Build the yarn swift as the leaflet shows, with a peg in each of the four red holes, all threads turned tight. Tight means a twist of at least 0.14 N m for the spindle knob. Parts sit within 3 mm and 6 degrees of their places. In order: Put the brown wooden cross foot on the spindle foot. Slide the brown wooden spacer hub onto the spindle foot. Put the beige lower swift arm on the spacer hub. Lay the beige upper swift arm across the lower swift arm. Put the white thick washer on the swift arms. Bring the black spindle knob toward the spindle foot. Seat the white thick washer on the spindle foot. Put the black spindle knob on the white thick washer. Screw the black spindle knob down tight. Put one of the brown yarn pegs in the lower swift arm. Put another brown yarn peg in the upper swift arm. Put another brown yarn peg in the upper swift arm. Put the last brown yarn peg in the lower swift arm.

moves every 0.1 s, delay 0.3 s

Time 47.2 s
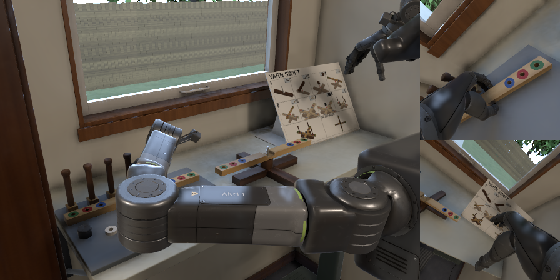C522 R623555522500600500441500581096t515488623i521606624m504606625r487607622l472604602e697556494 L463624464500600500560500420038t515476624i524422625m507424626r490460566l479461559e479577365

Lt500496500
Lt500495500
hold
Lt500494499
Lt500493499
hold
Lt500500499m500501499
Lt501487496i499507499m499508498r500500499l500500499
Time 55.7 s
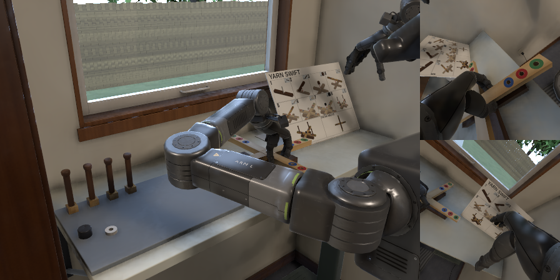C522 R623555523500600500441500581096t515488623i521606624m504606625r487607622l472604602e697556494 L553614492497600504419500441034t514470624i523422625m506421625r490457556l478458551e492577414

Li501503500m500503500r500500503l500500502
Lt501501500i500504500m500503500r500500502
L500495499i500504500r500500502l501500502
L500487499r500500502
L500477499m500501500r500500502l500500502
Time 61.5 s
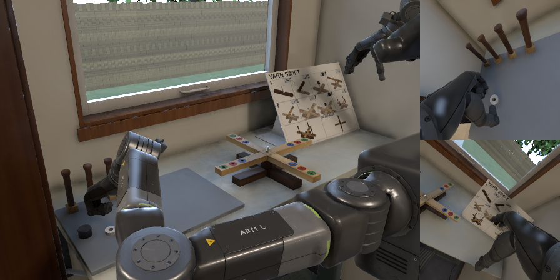C522 R623555522500600500441500581096t515488623i521606624m504606625r487607622l472604602e697556494 L445619421500600500591500458025t516481606i516425607m506456574r490460567l478461560e486580334

hold
hold
hold
L502499501
L502499502
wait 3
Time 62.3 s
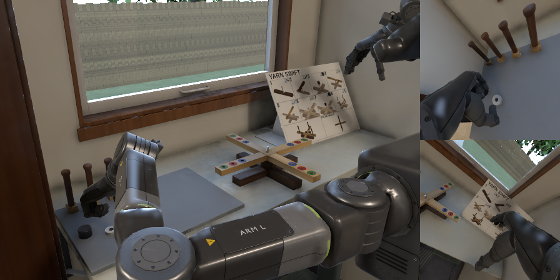C522 R623555522500600500441500581096t515488623i521606624m504606625r487607622l472604602e697556494 L444619421500600500591500459025t516481606i516425607m506456574r490460567l478461560e486580334

L501510500
L501522501
L501526501
L500521500
L500511500
L501504499
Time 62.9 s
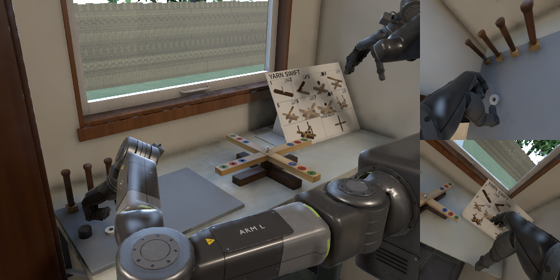C522 R623555522500600500441500581096t515488623i521606624m504606625r487607622l472604602e697556494 L444622421500600500591500459025t516481606i516425607m506456574r490460567l478461560e486580334

hold
Lt500498500i500502501
Lt501495500i501504501
hold
Li500505500
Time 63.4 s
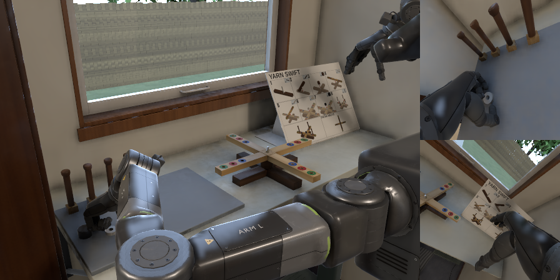C522 R623555522500600500441500581096t515488623i521606624m504606625r487607622l472604602e697556494 L444629422500600500591500459025t516481606i516425607m506456574r490460567l478461560e486581334

Lt500499500i500505500
Lt500499500i500505500
Lt500498500i501505500
Lt500497500i500505500
hold
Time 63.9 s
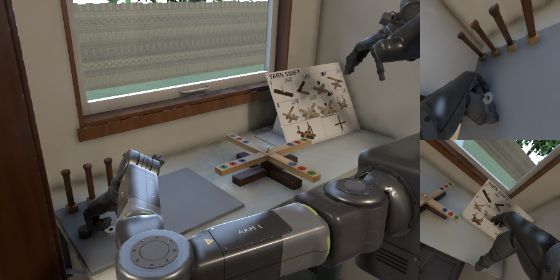C522 R623555522500600500441500581096t515488623i521606624m504606625r487607622l472604602e697556494 L444629422500600500591500459018t517476606i517429607m506456574r490460567l478461560e486581334

Lt500497500i500504501
Lt501497500i501504501
Li501505500
Lt500500499i500502499r500500499
Lt499498498i500503498m500500497r500500497l501499498
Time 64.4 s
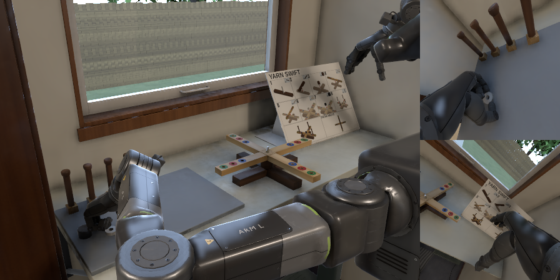C522 R623555522500600500441500581096t515488623i521606624m504606625r487607622l472604602e697556494 L444629422500600500591500459013t517474606i517434607m506457574r490460567l478461560e486581334

hold
Lt500496499i501504499m500500497r500500497l501499497
Lm500500497r500500497
Lm500500497r500500497l500500498
Li500504499m500500497r500500497l500500498
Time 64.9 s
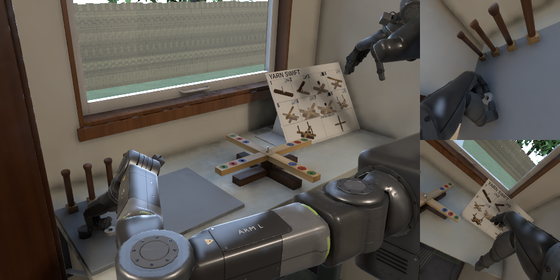C522 R623555522500600500441500581096t515488623i521606624m504606625r487607622l472604602e697556494 L444629422500600500591500459011t517472606i518435607m506456572r490460564l479461558e486581334

Lt500497499m500500497r500500497l500500498
L501493500i500504499m500500497l500499498
L502481501r500499498l500499498
L512474510m500499498
L528478522t501500500i500503499m500499500r500498499
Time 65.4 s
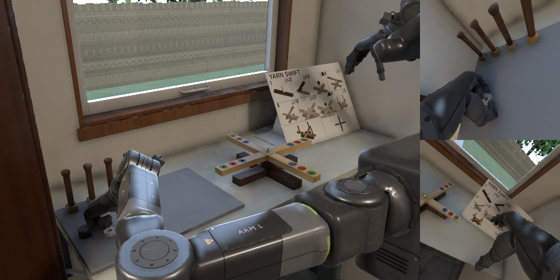C522 R623555522500600500441500581096t515488623i521606624m504606625r487607622l472604602e697556494 L444629422500600500591500459009t517471606i518437607m506456568r490460560l479460555e486581334

L541486532m500500501r500499501l500500501e489494525
L546489536m500500502e488491532
L547489536t499499500
L547491536
L547491536t499498499i500504499
